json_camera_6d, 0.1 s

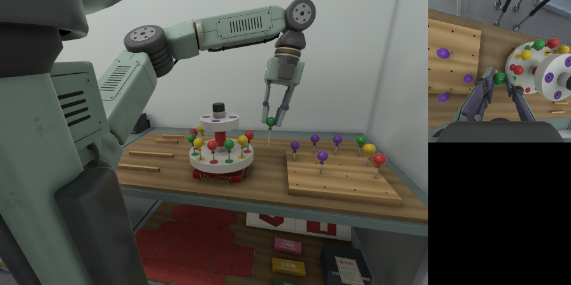R 156 -67 573, -17 95 24, -98 -19 5, 24. Base. Camera 335, -6 -92 -38
{"arm": {"position": [0.156, -0.067, 0.573], "rotation": [-0.095, 0.230, -0.968, -0.980, -0.192, 0.050], "gripper": 0.024}, "base": [0.000, 0.000, 0.000]}

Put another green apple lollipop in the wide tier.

{"arm": {"position": [0.116, -0.085, 0.599], "rotation": [-0.075, 0.238, -0.968, -0.979, -0.201, 0.026], "gripper": 0.020}, "base": [0.000, 0.000, 0.000]}
